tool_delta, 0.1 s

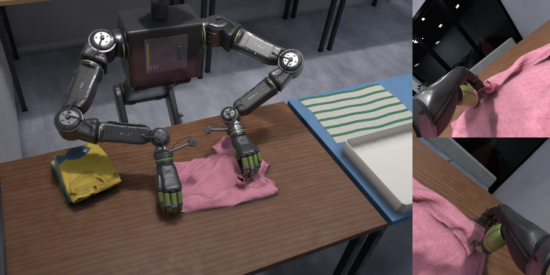R -39 1113 883, 7 98 -19, 27 -20 -94, 51, tips 15 14 124, 21 80 125, 4 80 125, -13 80 122, -27 82 109. L 203 1102 1013, 19 84 -50, -30 54 79, 1, tips 16 -42 123, 21 -58 125, 5 -57 125, -12 -53 122, -28 -55 109. Base. Camera 1138, 4 68 74, 100 -6 0

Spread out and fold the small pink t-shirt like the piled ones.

R485500499498500500499t500500500i500500500m500500500r500500500l500500500 L500500500500500500499t500495498i500505498m500502499r500500500l500500500 B500500500
